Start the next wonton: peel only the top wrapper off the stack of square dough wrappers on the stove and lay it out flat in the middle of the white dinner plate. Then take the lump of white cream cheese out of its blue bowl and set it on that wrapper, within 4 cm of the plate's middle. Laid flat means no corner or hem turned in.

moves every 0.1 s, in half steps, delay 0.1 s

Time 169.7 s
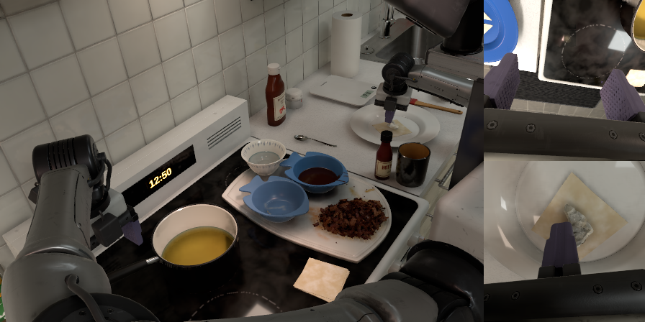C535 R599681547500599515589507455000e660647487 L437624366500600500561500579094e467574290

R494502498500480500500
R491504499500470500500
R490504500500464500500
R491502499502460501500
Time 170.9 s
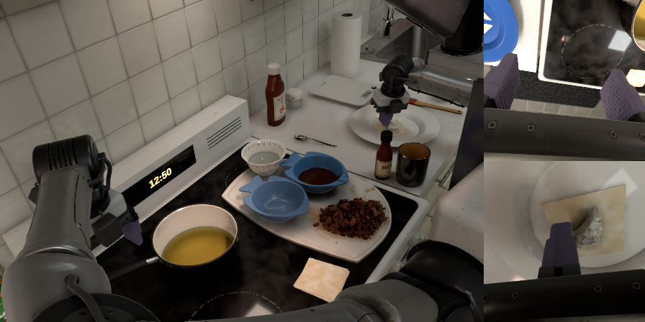C535 R594683545490599512596507526000e660646487 L437624366500600500561500579094e467574290

R495502494500458500500
R495502494500460500500
R495504494500460500500
R495502494500460500500
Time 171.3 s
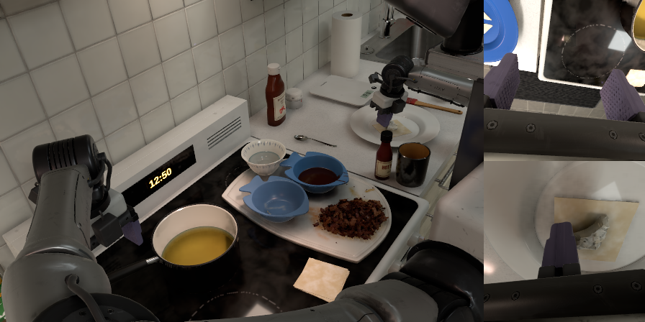C535 R593684544487599508584507553000e660646487 L437624366500600500561500579094e467574290

R496502492500460500500
R496502492500462500500
R497502493500464500500
R498502496500472500500
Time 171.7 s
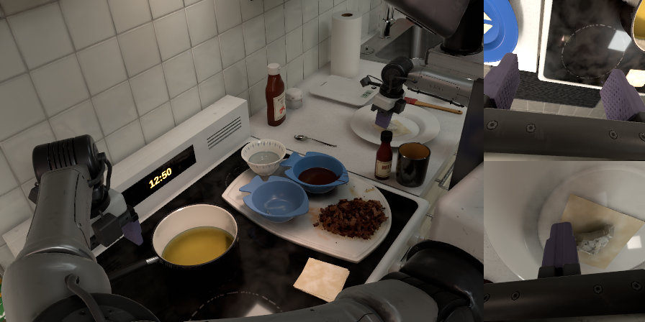C535 R592684542485599504566507575000e660646487 L437624366500600500561500579094e467574290

R498502496500478500500
hold
hold
hold
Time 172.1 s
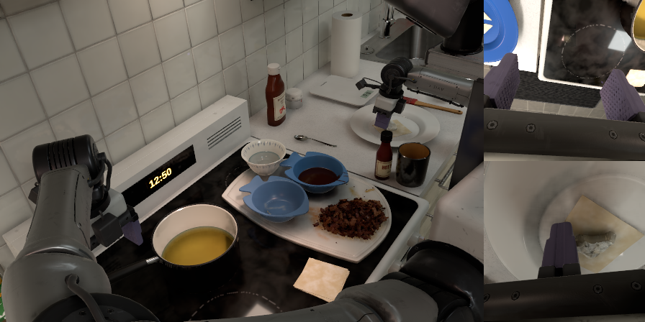C535 R592684542485599502556507583000e660646487 L437624366500600500561500579094e467574290

R492512497
R485524494499498502500
R483522493
R486508495500500500500
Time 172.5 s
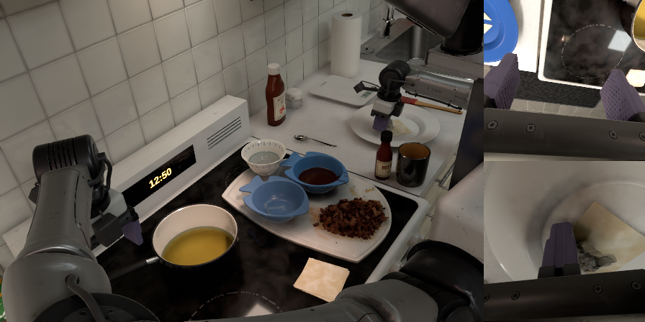C535 R589688541484599502555508583000e659647487 L437624366500600500561500579094e467574290

R492500497
hold
R500500500
hold
hold
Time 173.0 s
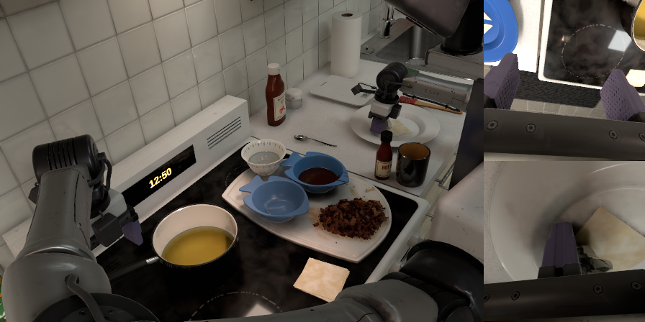C535 R588688541485599502556507583000e658648487 L437624366500600500561500579094e467574290

hold
R502498501
R502496501
R502492501
R504492501
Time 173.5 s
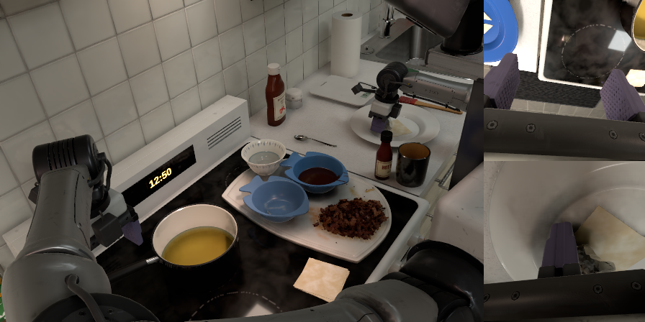C535 R589687541485599502556507583000e658647487 L437624366500600500561500579094e467574290

R506492502
R506494502
R505494503
R506496502
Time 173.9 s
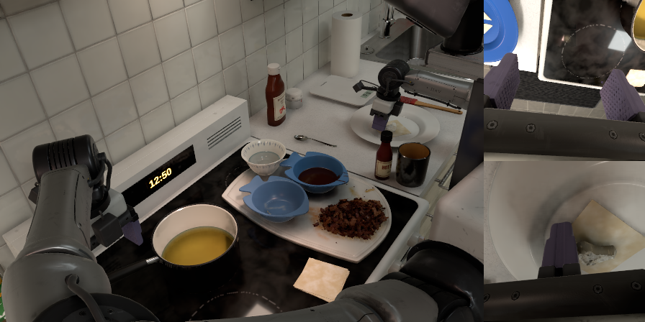C535 R590686541485599502556507583000e659647487 L437624366500600500561500579094e467574290

R508496503
R508498503
R506496502
R503494502
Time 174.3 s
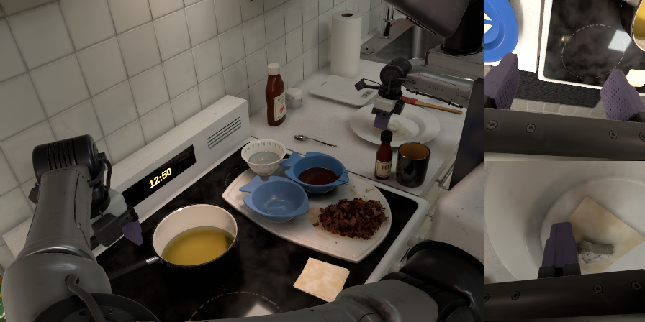C535 R591685542485599502556507583000e660646487 L437624366500600500561500579094e467574290

R502494501
R502494501
hold
hold
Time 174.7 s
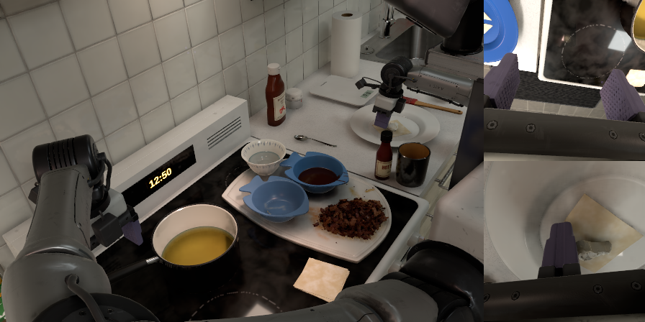C535 R592684542484599502556507583000e660646487 L437624366500600500561500579094e467574290

hold
R503498499
R506496499
R507494497
R507494497
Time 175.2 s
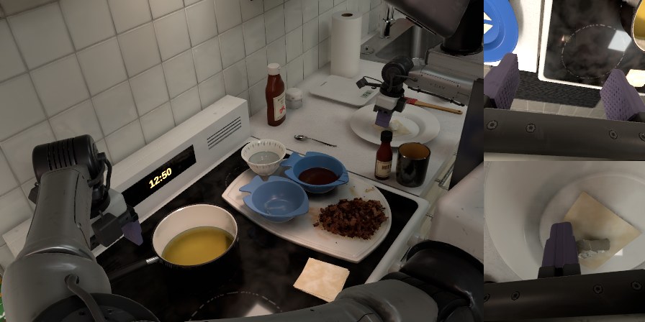C535 R592683542485599502556507583000e661645487 L437624366500600500561500579094e467574290

hold
hold
hold
R501498498502500497500
R504498498503500495500
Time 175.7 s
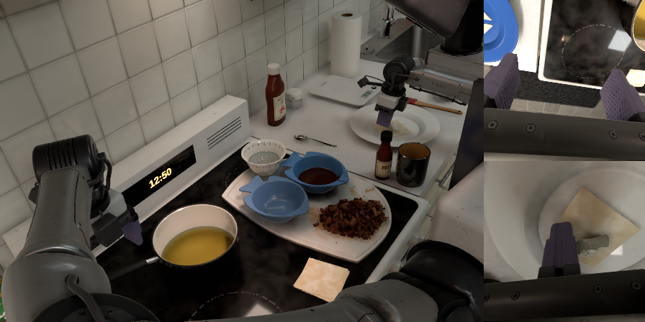C535 R593682541485599502556506583000e661645487 L437624366500600500561500579094e467574290

R506496499507502493500
R506496499507502490500
R507496497508502488500
R507496497507502490500
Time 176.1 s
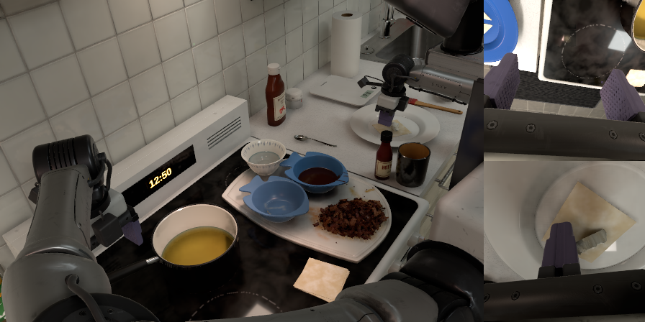C535 R594682541492599507557499582000e662644487 L437624366500600500561500579094e467574290

R507498497507502490500
R507498497507500490500
R506498499506500492500
R506498499505500493500
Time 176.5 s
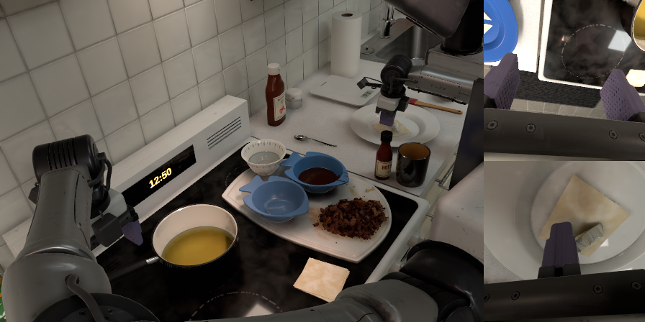C535 R595681540498599512557491582000e662643487 L437624366500600500561500579094e467574290

hold
hold
hold
R499498502493502503500
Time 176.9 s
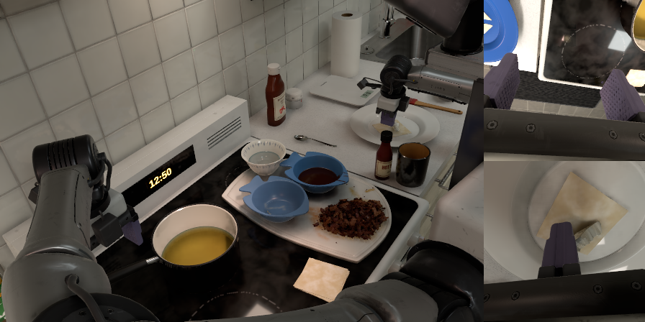C535 R596681540500599513557489582000e662643487 L437624366500600500561500579094e467574290

R501496503488504507500
R499494504486506510500
R500494507484508513500
R500494507481510514500
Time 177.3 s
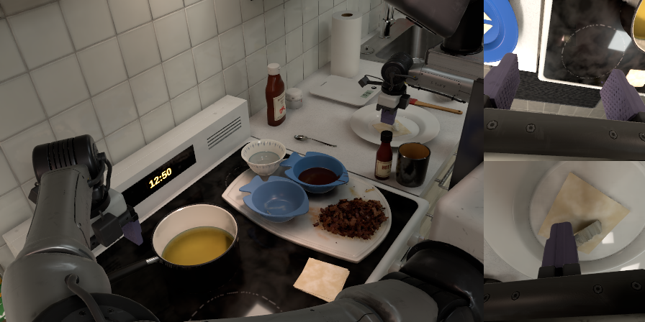C535 R596680541495600505560498580000e662643488 L437624366500600500561500579094e467574290

R500494507480510515500
R500492507479508517500
R502492508480508518500
R502492508480510518500
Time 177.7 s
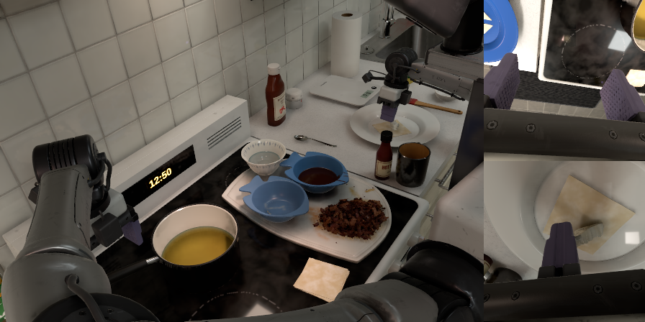C535 R596679543484598491564517575000e660643488 L437624366500600500561500579094e467574290

R502494508480510518500
R502494508480508518500
R502494508483508518500
R502496508488510514500
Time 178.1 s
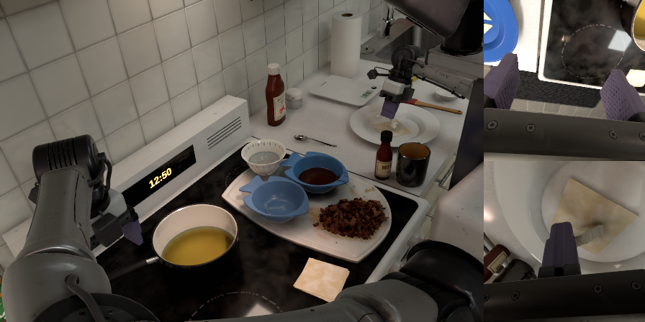C535 R596677545469593479565537566000e658644489 L437624366500600500561500579094e467574290

R504496508492508509500
R504494505
R501492503499502502500
hold
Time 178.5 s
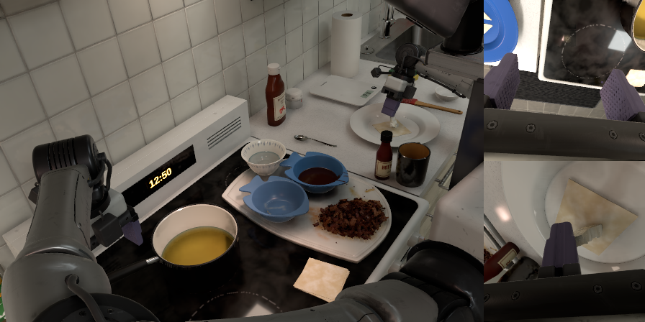C535 R597676546464590476566543562000e658644489 L437624366500600500561500579094e467574290

hold
hold
hold
hold
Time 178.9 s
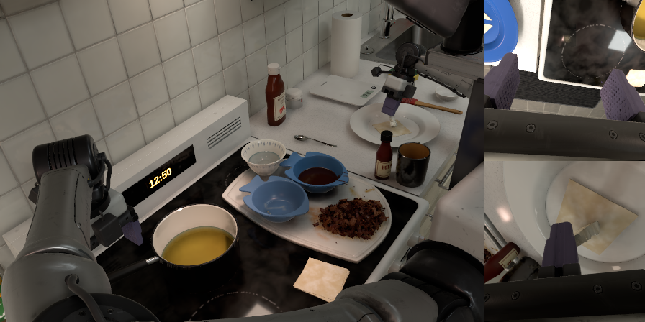C535 R597676546464590477566542562000e658644489 L437624366500600500561500579094e467574290

hold
hold
hold
hold
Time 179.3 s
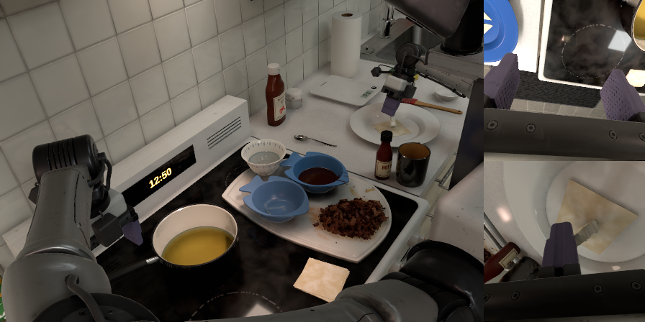C535 R597676546464590477566542562000e658644489 L437624366500600500561500579094e467574290

hold
hold
hold
hold
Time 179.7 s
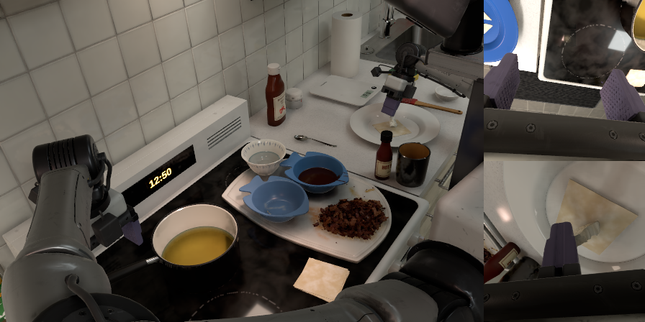C535 R597676546464590477566542562000e658644489 L437624366500600500561500579094e467574290

hold
hold
hold
hold
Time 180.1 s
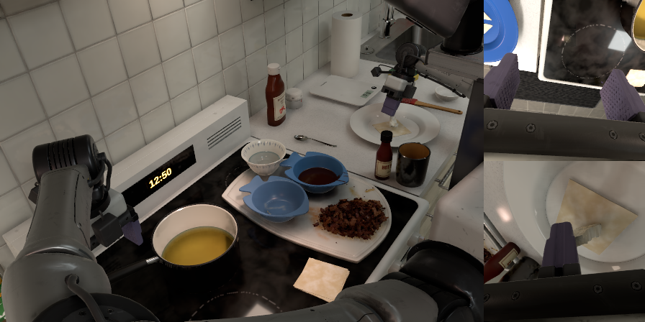C535 R597676546464590477566542562000e658644489 L437624366500600500561500579094e467574290

hold
hold
R502498501
R502496501
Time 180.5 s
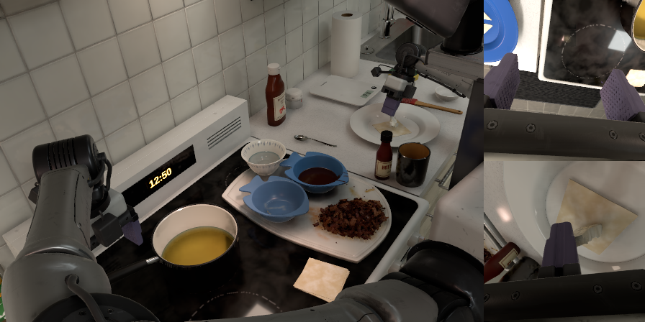C535 R597676546464590477566542562000e658644489 L437624366500600500561500579094e467574290

R502494501
R502494501
R503496502
R506500502
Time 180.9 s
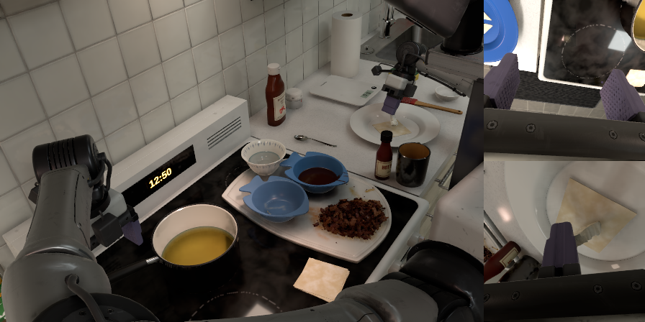C535 R597675546464590477566542562000e658643489 L437624366500600500561500579094e467574290

R509500504
R513500506
R513500509
R515500510
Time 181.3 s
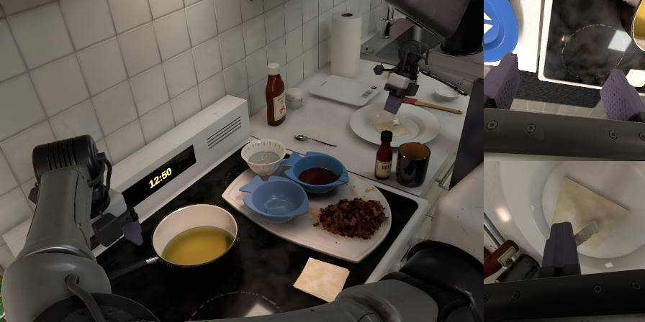C535 R600675547464590477566542562000e658643489 L437624366500600500561500579094e467574290

R516500509
R518500510
R516500509
R512500508
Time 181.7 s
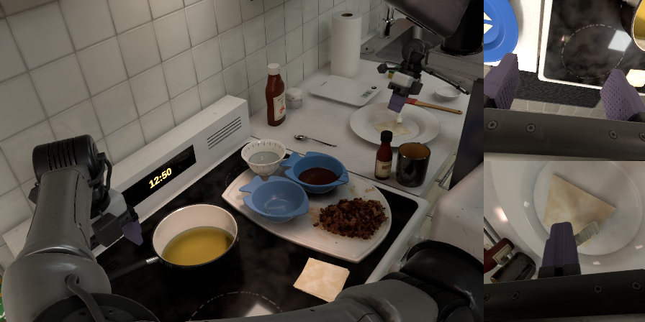C535 R603675549464590476566542562000e659642489 L437624366500600500561500579094e467574290

R510500507
R508500506
R505500503501500498500
hold
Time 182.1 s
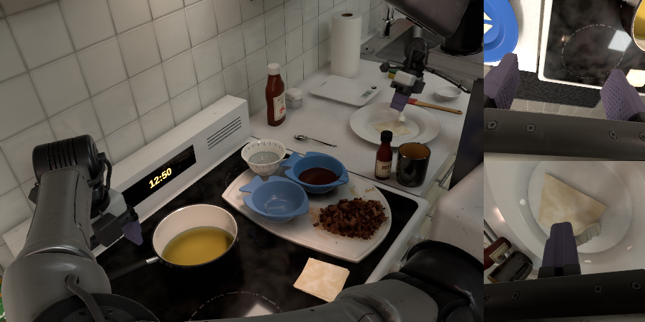C535 R605675550464590477566542562000e659642489 L437624366500600500561500579094e467574290

hold
hold
hold
hold
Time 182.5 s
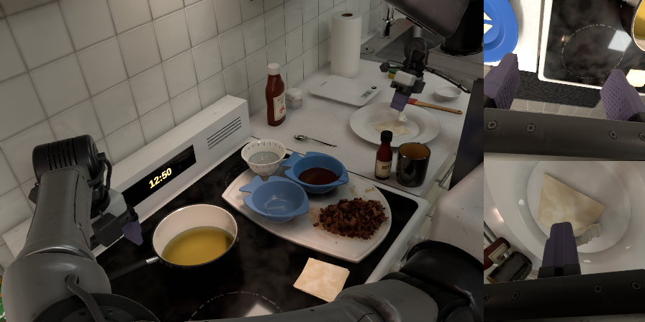C535 R605675550465591477566542562000e659642489 L437624366500600500561500579094e467574290

R500504500
R501506498499500502500
R501508498
R499506497
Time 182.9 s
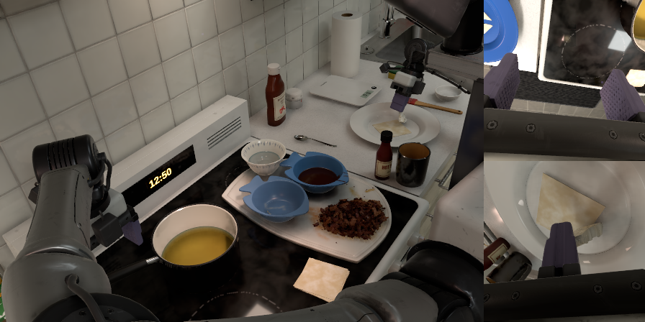C535 R605676550464590476566542562000e659642489 L437624366500600500561500579094e467574290

R497504498
R497504498
R498504496
R498504496
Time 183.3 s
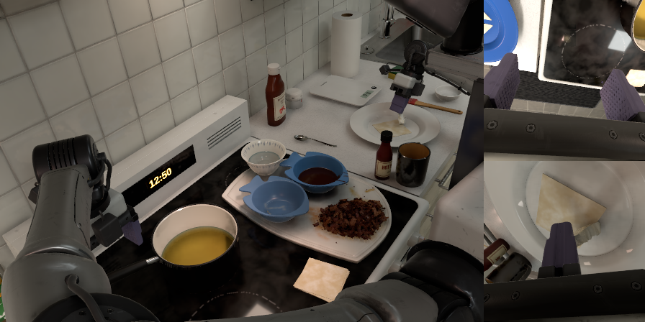C535 R604677550464590477566542562000e659643489 L437624366500600500561500579094e467574290

hold
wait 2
R502498501
hold
R501496503
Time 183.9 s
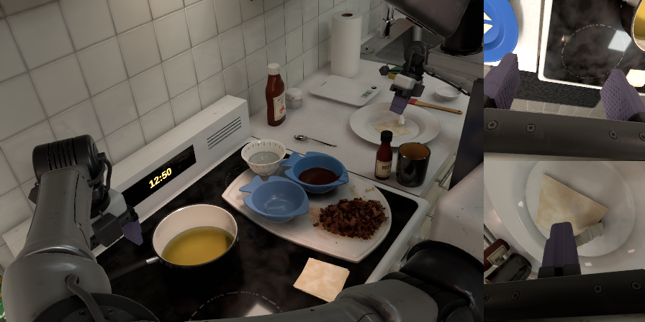C535 R604677549464590477566542562000e659643488 L437624366500600500561500579094e467574290

R502498504
R502498504
R502498501
R500496500
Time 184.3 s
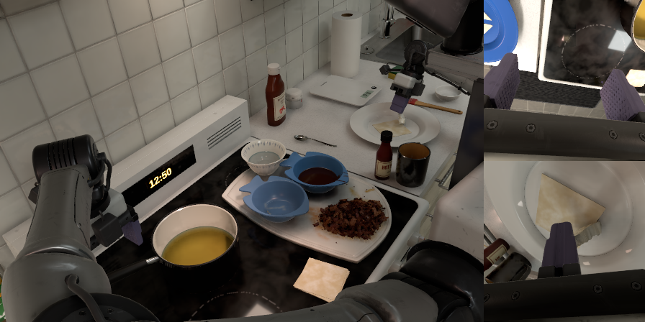C535 R605677550464590477566542562000e659643489 L437624366500600500561500579094e467574290

hold
R501498503
R501498503
hold
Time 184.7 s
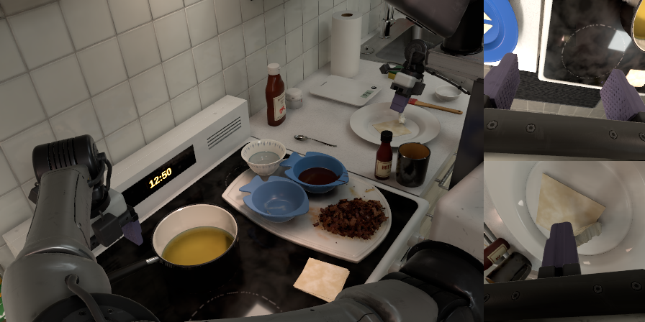C535 R605676550464590477566542562000e659642489 L437624366500600500561500579094e467574290

R500498500
hold
R500498500
R500496500
hold
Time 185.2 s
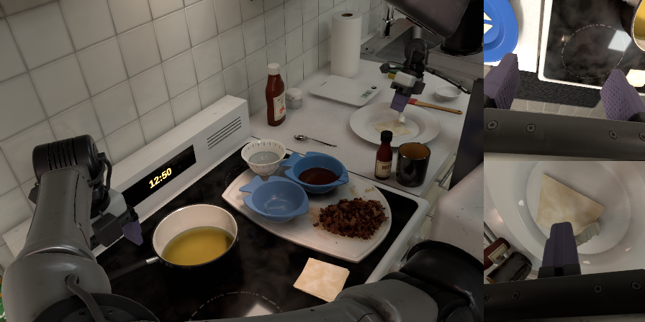C535 R605675550464590477566542562000e659642489 L437624366500600500561500579094e467574290

R502496501
hold
R500498500
hold
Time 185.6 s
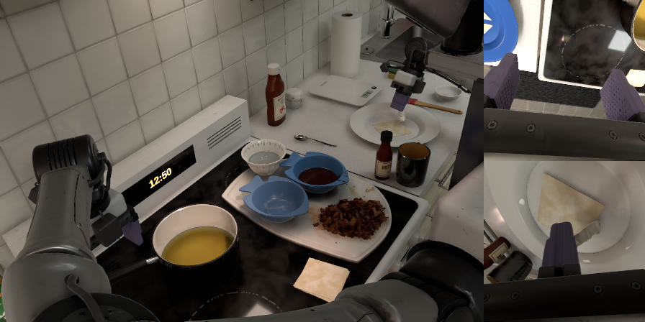C535 R605675550464590477566542562000e659642489 L437624366500600500561500579094e467574290

hold
hold
R502500501
R503502502501498498500
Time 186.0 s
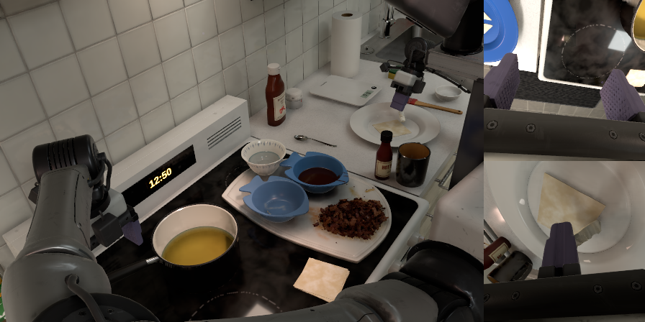C535 R605675550464590477566542562000e659642489 L437624366500600500561500579094e467574290

R505504503
R503504502
R502506501
R502508501
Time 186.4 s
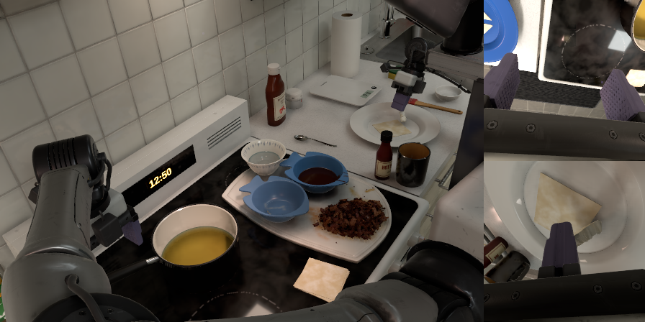C535 R606676551465591477566542563000e658642489 L437624366500600500561500579094e467574290

R501506498
R502504494
R504502491
R508504488
